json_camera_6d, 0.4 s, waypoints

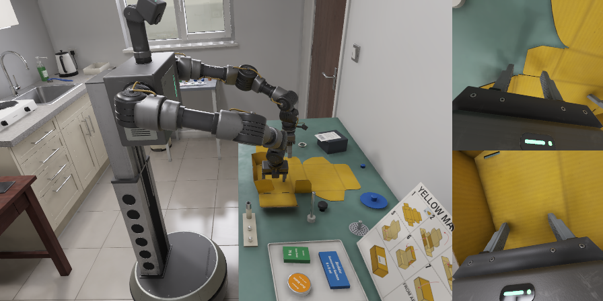R 221 134 1363, 8 61 79, 100 -3 -7, 80. L 327 14 1532, 8 91 41, -5 42 -91, 55. Base. Camera 829, -7 -86 -50
{"right": {"position": [0.221, 0.134, 1.363], "rotation": [0.017, -0.791, 0.612, 0.997, -0.034, -0.073], "gripper": 0.080}, "left": {"position": [0.327, 0.014, 1.532], "rotation": [0.996, -0.053, -0.076, -0.047, 0.418, -0.907], "gripper": 0.055}, "base": [0.000, 0.000, 0.000]}

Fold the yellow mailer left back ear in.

{"right": {"position": [0.224, 0.145, 1.371], "rotation": [0.018, -0.790, 0.613, 0.997, -0.033, -0.071], "gripper": 0.080}, "left": {"position": [0.331, 0.027, 1.536], "rotation": [0.996, -0.053, -0.076, -0.047, 0.418, -0.907], "gripper": 0.045}, "base": [0.000, 0.000, 0.000]}
